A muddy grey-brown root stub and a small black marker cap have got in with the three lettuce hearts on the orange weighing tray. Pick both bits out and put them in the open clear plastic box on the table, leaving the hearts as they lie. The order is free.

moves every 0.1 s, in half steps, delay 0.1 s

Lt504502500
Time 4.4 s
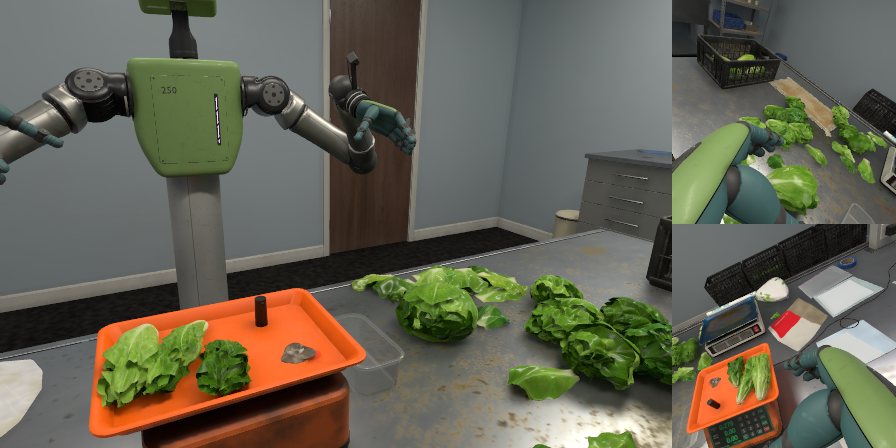C517 R392519399580559509496521402096t515488623i521606624m504606625r487607622l472604602e302538463 L526522488492557418400492504096t515512623i521394624m504394625r487393622l472396602e521547593

Lt513513495
Lt512518492
Lt512515492
Lt513509494
Lt512506495
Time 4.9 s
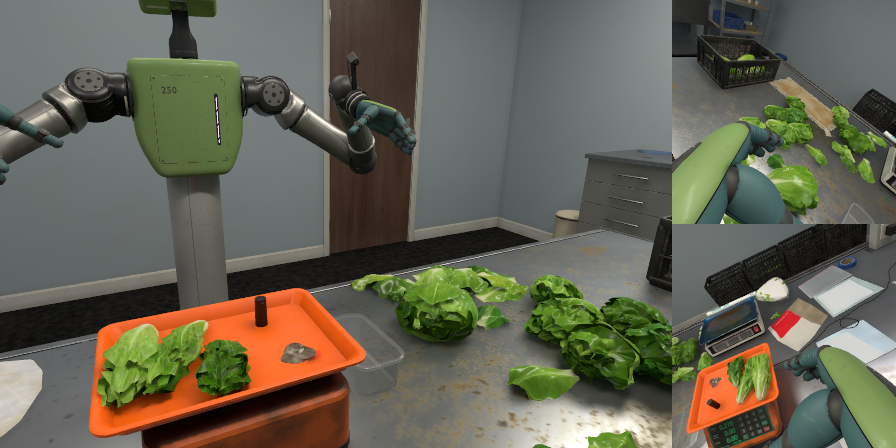C517 R392519399580559509496521402096t515488623i521606624m504606625r487607622l472604602e302538463 L526522488492557418400492504096t532527616i521394624m504394625r487393622l472396602e521547593

Lt511504496
Lt512505494
Lt513504493
Lt513504493
Lt511502495
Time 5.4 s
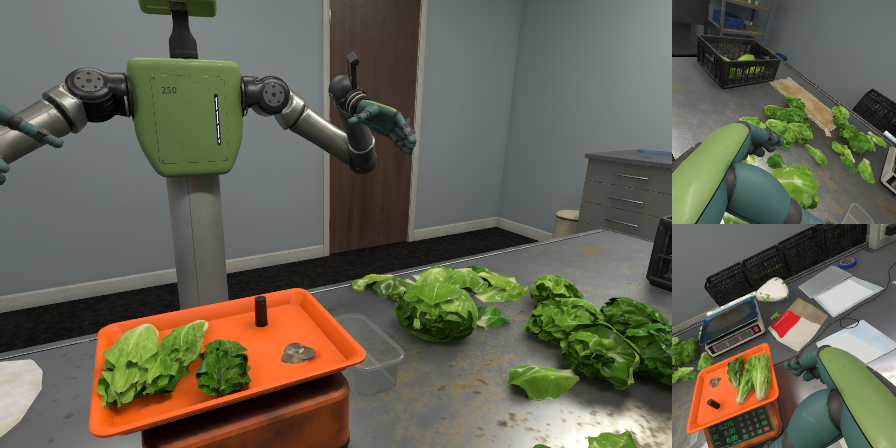C517 R392519399580559509496521402096t515488623i521606624m504606625r487607622l472604602e302538463 L526522488492557418400492504096t551529610i521394624m504394625r487393622l472396602e521547593

Lt507500497
Lt510501495
Lt511502493
L496504489500502498500t510501493
L490510474500504498500t511503491
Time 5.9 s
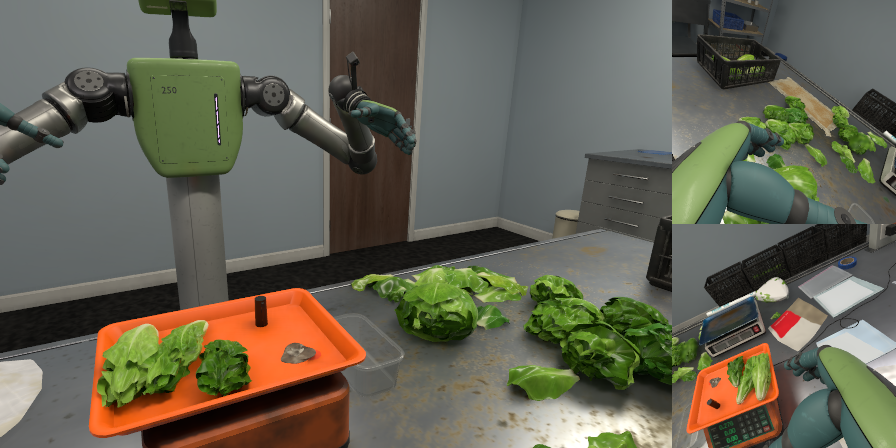C517 R392519399580559509496521402096t515488623i521606624m504606625r487607622l472604602e302538463 L526522488492557418400492504096t569524606i521394624m504394625r487393622l472396602e521547593

L482518454503506494500t510503491
L473526432506510491500
L467528419506514489500t510501490
L465532413506518487500t511501489
L465534413507522485500t510500490
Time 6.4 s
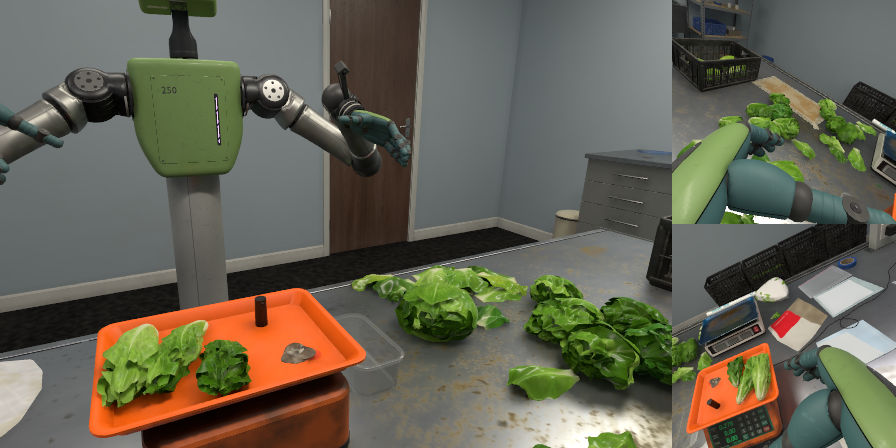C517 R392519399580559509496521402096t515488623i521606624m504606625r487607622l472604602e302538463 L519530469488562422401501516096t586523593i521394624m504394625r487393622l472396602e524548577

L465534411509522483500t507499492
L463534408509524481500t509499490
L463532410509526481500t508498491
L463532410509526481500
L465532411510526479500t507500489e485498432
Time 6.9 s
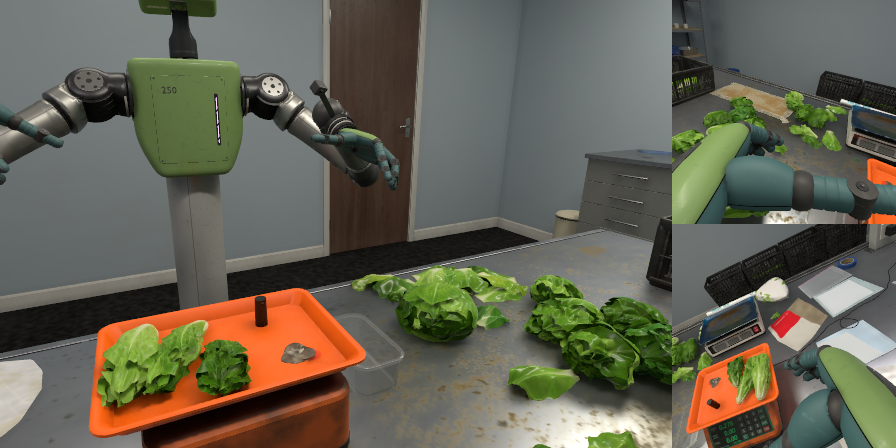C517 R392519399580559509496521402096t515488623i521606624m504606625r487607622l472604602e302538463 L510538447483570431408513536096t599518582i521394624m504394625r487393622l472396602e521551561

L465532411510526479500t508497489e485492434
L465532413509526481500t508496489e483492434
L463532410510526479500t507496488
L463534410510526479500t506497488
L465534411509526481500t505497489
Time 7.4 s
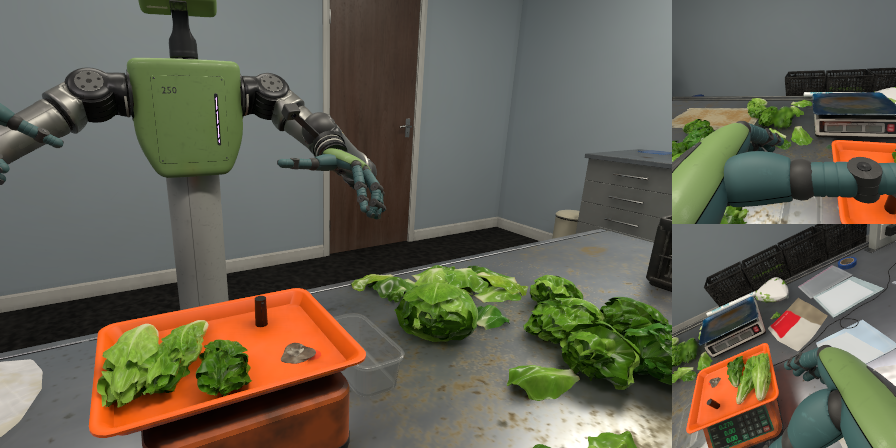C517 R392519399580559509496521402096t515488623i521606624m504606625r487607622l472604602e302538463 L499548420482581444426526562096t611512563i521394624m504394625r487393622l472396602e515549538

L465534411509526481500t504497492
L463532410509526481500t503497493
L463532410509524483500t503497493
L463534410509520483500t503496492
L463534408507520485500
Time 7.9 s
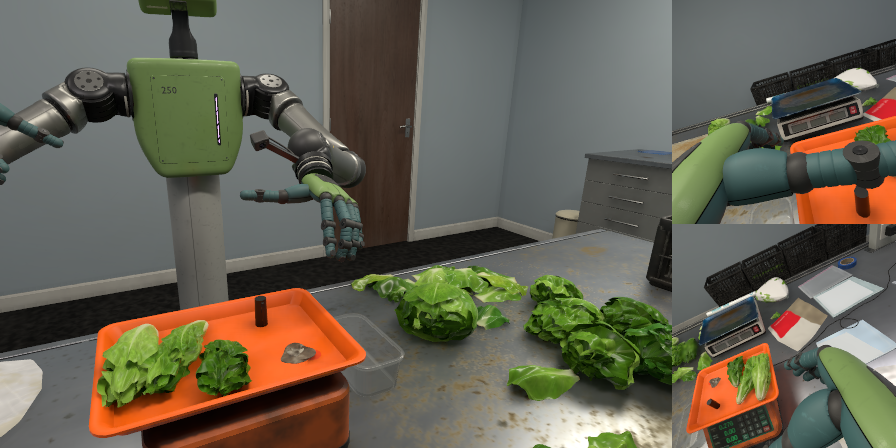C517 R392519399580559509496521402096t515488623i521606624m504606625r487607622l472604602e302538463 L490557398484588455445530578096t617508552i521394624m504394625r487393622l472396602e507544522

L465534413506518487500t502497494e444462427
L467532419506514491500t502497495e439460432
L471526434503510492500t502498496e441466443
L478518453501506496500t502497495
L490510474500502498500t502497492
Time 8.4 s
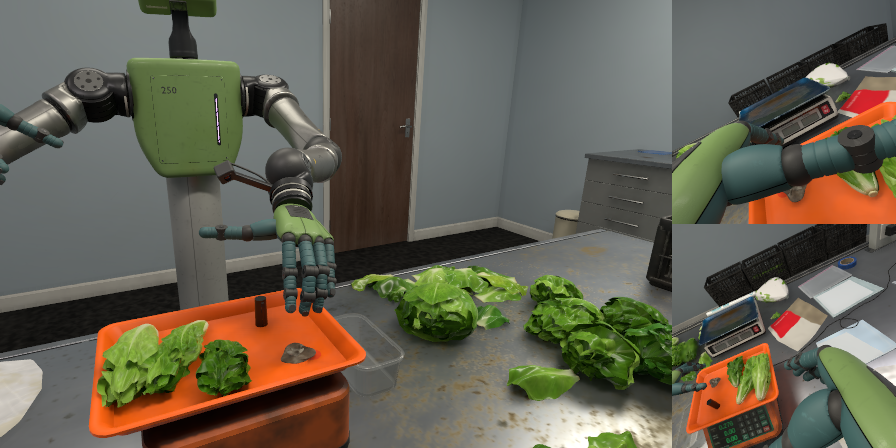C517 R392519399580559509496521402096t515488623i521606624m504606625r487607622l472604602e302538463 L481565376489592462461531587091t621500544i521394624m504394625r487393622l471397603e489533501

L497506491t502498488
Lt501498491
hold
hold
L500510500
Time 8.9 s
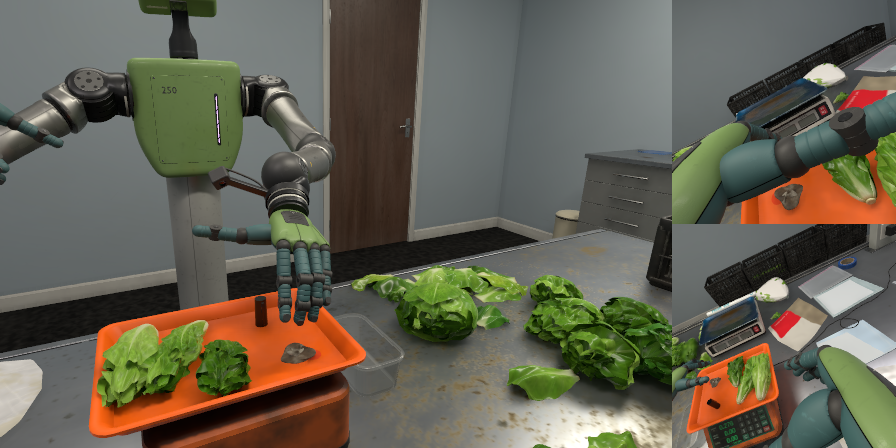C517 R392519399580559509496521402096t515488623i521606624m504606625r487607622l472604602e302538463 L481566375489592462461531587088t622497532i521394624m504394625r487393622l471397603e488532500

L500522500
L498532500
L498536500
L500540502
L500540502
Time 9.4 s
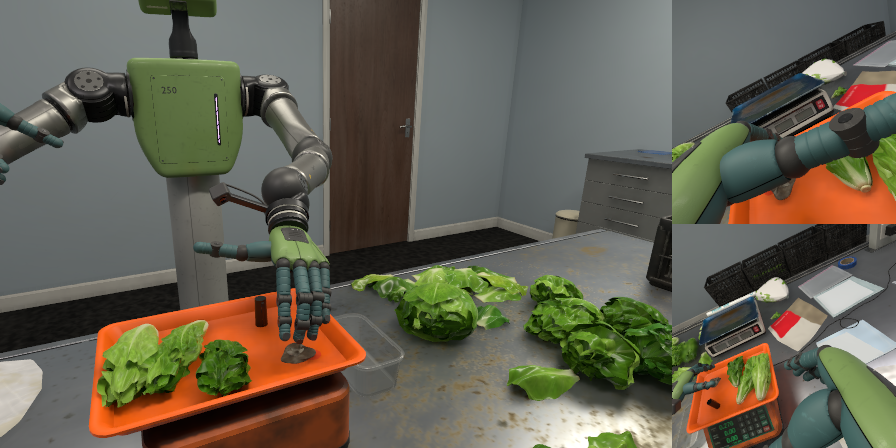C517 R392519399580559509496521402096t515488623i521606624m504606625r487607622l472604602e302538463 L480573375489592462461531587088t622498532i521394624m504394625r487393622l471397603e486534500

L500536500
L500534500
L500528500
L500522500
L500514500
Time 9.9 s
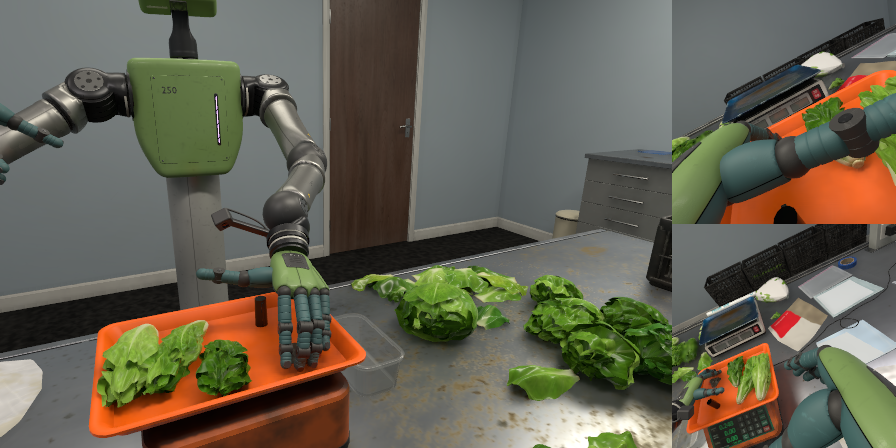C517 R392519399580559509496521402096t515488623i521606624m504606625r487607622l472604602e302538463 L480582375489592462461531587089t622498532i521394624m504393625r487393622l471397603e483537500

hold
hold
Lm499503501
L500502502
L499498504
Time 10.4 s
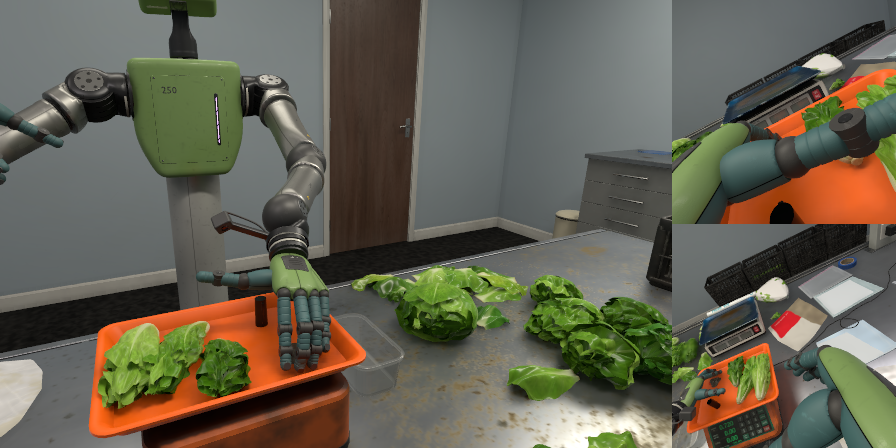C517 R392519399580559509496521402096t515488623i521606624m504606625r487607622l472604602e302538463 L480582375489592461461532586090t622498532i521394624m504392625r488393621l471397603e483538500

L496496510m500503501
L495498515m500501500
L494500523
L493500531
L493500537m500501500
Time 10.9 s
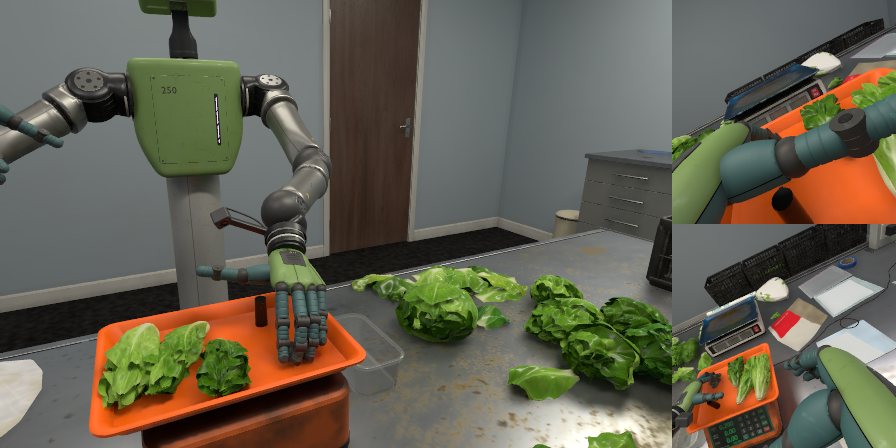C517 R392519399580559509496521402096t515488623i521606624m504606625r487607622l472604602e302538463 L479581381489592462461531587089t622498532i521394624m504393625r488393622l471397603e488542505

L493500539e535520534
L493500541
L493500537
L493502529
L497498518
